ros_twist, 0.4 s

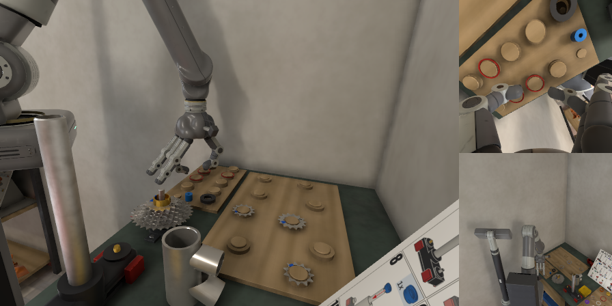R 474 -33 42, 0 0 -100, -99 -14 0, 45, tips 0 -35 158, 30 119 162, 0 33 160, -30 123 159. Camera 259 -678 320, 43 85 -31, 90 -44 4

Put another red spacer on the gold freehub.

twist: {linear: {x: -0.002, y: 0.000, z: -0.046}, angular: {x: 0.00, y: 0.00, z: 0.00}}
gripper: {position: 0.045}
thumb: {thumb_x: 0.000, thumb_y: 0.000, thumb_z: 0.000}
index: {index_x: 0.000, index_y: 0.009, index_z: -0.006}
middle: {middle_x: 0.000, middle_y: 0.000, middle_z: 0.000}
ring: {ring_x: 0.000, ring_y: 0.000, ring_z: 0.000}
